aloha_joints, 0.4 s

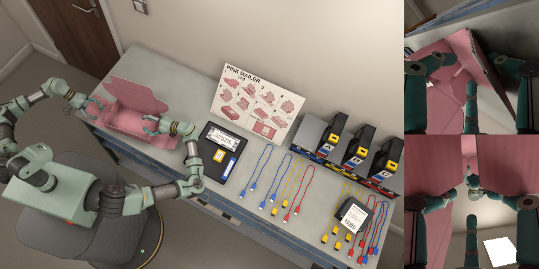R joints 39 44 -43 87 -72 75 22, 498 -123 99, 2 97 -24, -84 15 53, 50, tips 0 -33 147, 29 17 147, -28 16 147. L joints 56 50 -64 91 -97 81 92, 491 179 38, -5 -67 -74, 5 74 -67, 51, tips 0 33 146, 29 -16 146, -29 -16 146. Torso joints 397. Base. Camera -84 -607 1492, 39 13 -91, 30 -95 0
[0.975, 0.873, -1.111, 1.595, -1.691, 1.412, 1.602, 0.36, 0.000, 0.033, 0.146, 0.029, -0.016, 0.146, -0.029, -0.016, 0.146, 0.681, 0.771, -0.758, 1.511, -1.261, 1.313, 0.385, 0.35, 0.000, -0.033, 0.147, 0.029, 0.017, 0.147, -0.028, 0.016, 0.147, 0.397, 0.000, 0.000, 0.000]

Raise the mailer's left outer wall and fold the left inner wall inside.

[0.978, 0.871, -1.068, 1.617, -1.628, 1.417, 1.613, 0.35, 0.000, 0.033, 0.146, 0.028, -0.016, 0.146, -0.029, -0.017, 0.146, 0.649, 0.762, -0.750, 1.499, -1.250, 1.306, 0.341, 0.42, 0.000, -0.034, 0.147, 0.047, 0.015, 0.147, -0.028, 0.016, 0.147, 0.397, 0.000, 0.000, 0.000]
